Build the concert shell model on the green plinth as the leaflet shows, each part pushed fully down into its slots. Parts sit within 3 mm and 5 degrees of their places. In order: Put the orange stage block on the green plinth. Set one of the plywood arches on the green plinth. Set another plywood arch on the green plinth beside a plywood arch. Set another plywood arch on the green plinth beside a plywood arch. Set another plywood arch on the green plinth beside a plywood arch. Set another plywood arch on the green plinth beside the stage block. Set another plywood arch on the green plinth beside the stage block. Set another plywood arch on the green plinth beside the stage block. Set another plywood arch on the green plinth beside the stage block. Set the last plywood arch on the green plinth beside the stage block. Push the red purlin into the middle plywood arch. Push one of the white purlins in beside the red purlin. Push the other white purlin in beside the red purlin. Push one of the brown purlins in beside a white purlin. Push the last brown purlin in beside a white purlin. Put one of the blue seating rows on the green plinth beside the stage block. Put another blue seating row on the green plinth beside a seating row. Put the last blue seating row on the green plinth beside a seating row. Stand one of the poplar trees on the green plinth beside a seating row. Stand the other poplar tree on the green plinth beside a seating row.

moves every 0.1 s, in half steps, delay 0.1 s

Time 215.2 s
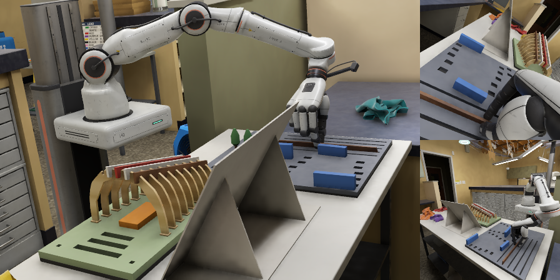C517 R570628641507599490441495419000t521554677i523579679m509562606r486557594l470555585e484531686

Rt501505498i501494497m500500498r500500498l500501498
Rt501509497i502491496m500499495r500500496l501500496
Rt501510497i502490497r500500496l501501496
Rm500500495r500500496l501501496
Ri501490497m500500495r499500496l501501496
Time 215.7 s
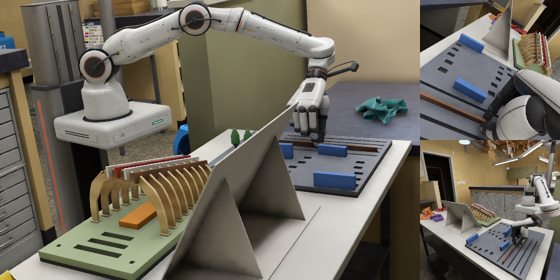C517 R570628641506599490441495419000t521555676i523577678m509561601r486557590l470556581e485531686

Rm500500495r499500496
Rm500500496r500501496l500501497
R497494499m500500496r500501496l500501497
R497484499m500500496r500501496l500501497
R496472499501498497500m500501496r499501496l500501497
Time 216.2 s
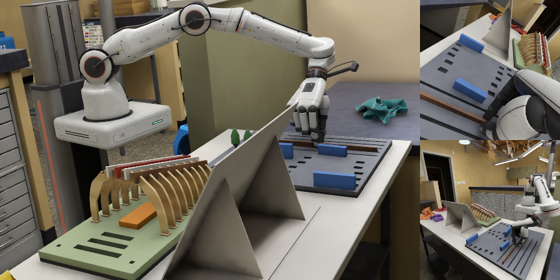C517 R570627641506599489441495419000t521555676i523577678m509561594r486558583l470558576e484531686

R487452493500492500500
R476434484501484502500m500502498r500502498l500501498
R456428472501478504500
R436432462500474506500
R423440455500472506500m500501499r499502499
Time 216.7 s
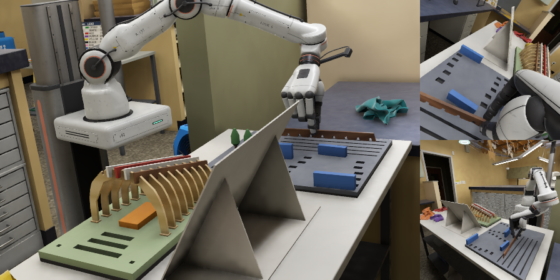C517 R564613637506599491453495412000t521555676i523577678m509564590r486560580l469559572e473509685

R419446450499472504500
R417452449497474505500
R415456449498474507500
R414458447498474507500
R414462445497474505500
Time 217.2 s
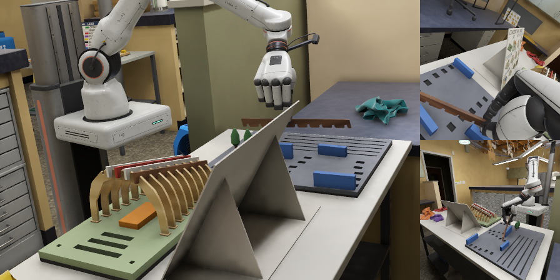C517 R541600623504600492479493403000t521555676i523577678m509565589r485561579l469559572e450487681

R414464445497474505500
R412466448495474506500
R412466448495474506500
R412468448497474505500
R412470446497474505500
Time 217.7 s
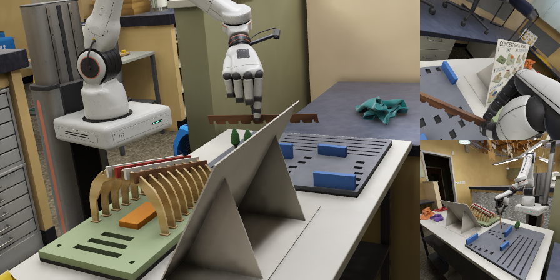C517 R518591609501600490506490401000t521555676i523577678m509565589r485561579l469559572e426476682

R412470446495474506500
R412472446495474506500
R412474446495474504500
R412476448495474504500
R414476447497474503500
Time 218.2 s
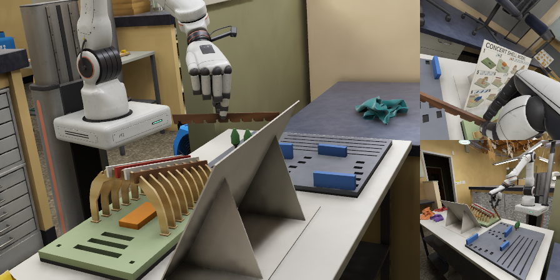C517 R493584593500599487532488406000t521555676i523577678m509565589r485561579l469559572e407472688

R425482454497478503500
R436486462497482503500
R446488469497484503500
R453490471496486501500
R459492475496488501500
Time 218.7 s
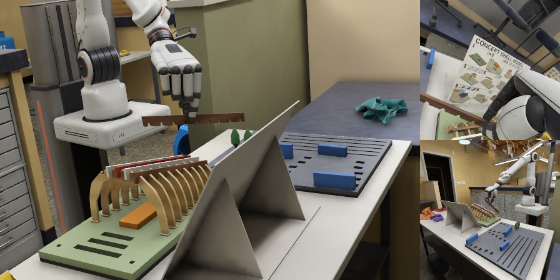C517 R475580582500599485550487415000t521555676i523577678m509565589r485561579l469559572e401472692

R464494480497490503500
R467496481499492503500
R467498481498492501500
R466498479498490501500
R467498481498490501500
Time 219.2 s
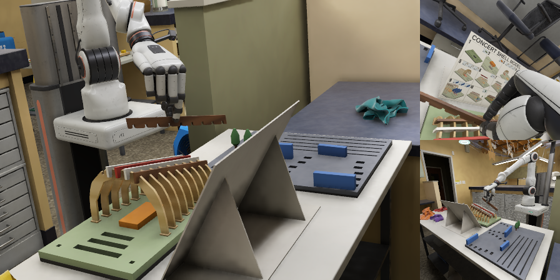C517 R465579576500598483558486420000t521555676i523577678m509565589r485561579l469559572e401472693

R466500479498488501500
R461502477498488501500
R459504475498488501500
R454510473497486503500
R447518466497482503500
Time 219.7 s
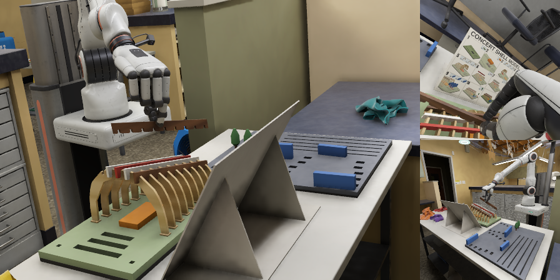C517 R455580570501598481567485427000t521555676i523577678m509565589r485561579l469559572e402472689

R447528466496480501500
R449546470496480501500t502510497
R457556476496480501500
R475552487496484501500
R490538495496490501500
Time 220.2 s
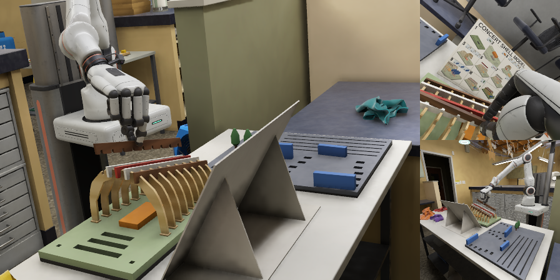C517 R442591562504598479579484441000t522555676i523577678m509565589r485561579l469559572e402474674

R496518501
hold
R501498502
R501500502500498500500
hold
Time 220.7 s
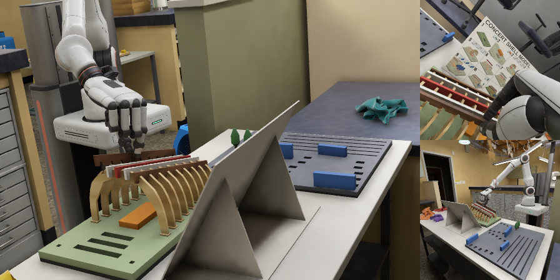C517 R441595561504597478581484444000t522555676i523577678m509565589r485561579l469559572e402474672

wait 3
R501498502
R501500504
hold
hold
R500498500
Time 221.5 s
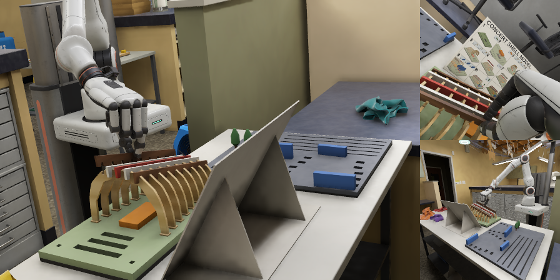C517 R442595562504597478582484445000t522555676i523577678m509565589r485561579l469559572e402474672

R500502500499498498500
R499506498501496496500
R497506499503496495500
R498504501
R501506502500500500500
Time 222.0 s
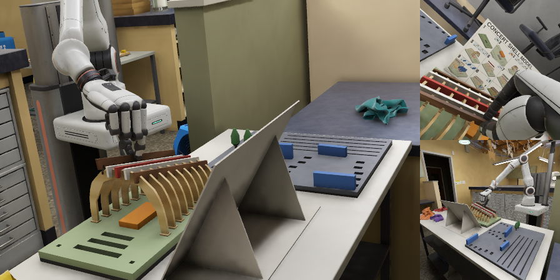C517 R442596561507597479583482447000t522555676i523577678m509565589r485561579l469559572e402475669

R501508502
R498510501
R500510500
R500508500
R499506503
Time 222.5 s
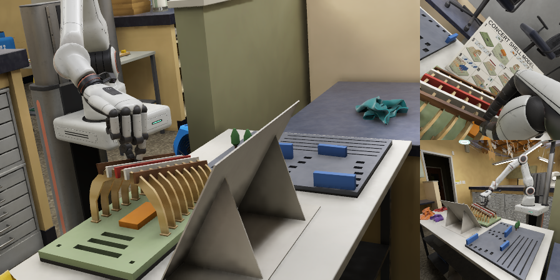C517 R442599561507598479583483447000t522555676i523577678m509565589r485561579l469559572e402476667

hold
R501502502
R500504500
R501506502
R501504502
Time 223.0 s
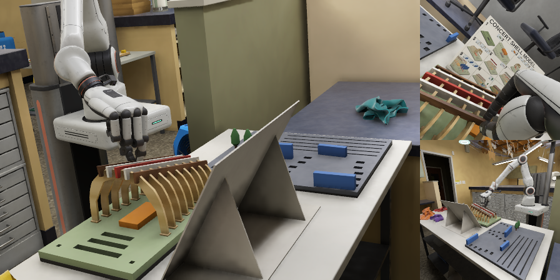C517 R442601561507598479583483446000t522555676i523577678m509565589r485561579l469559572e402476666

R501502502
hold
hold
Rt501508497i501492497
Rt501503499i501497499
Rt500499500i500501500
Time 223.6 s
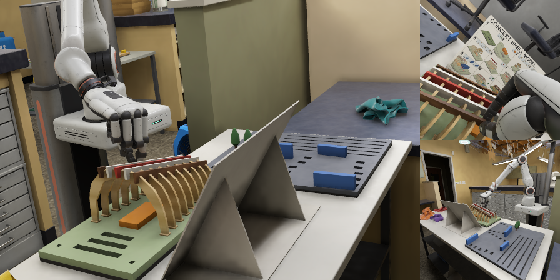C517 R442601562507597479583483447000t522554676i523577678m509565589r485561579l469559572e402476666

Rt500499500i500501500
Rt500498500i499502500
Rt500498500i499503500
Rt500498500i499504500
hold
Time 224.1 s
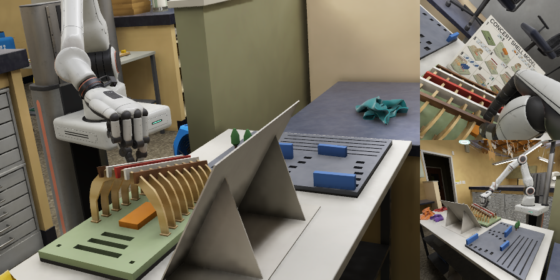C517 R442601562507597479583483447000t521551677i523578678m509565589r485561579l469559572e402476666

Rt501500500i499505501
Rt500501500i499505501
R500498500t500501500i499506501r501500500l499500500
R500492500i499506501
R500482500i499506502
R500478500i499506502r499500500l501500500
R502476499
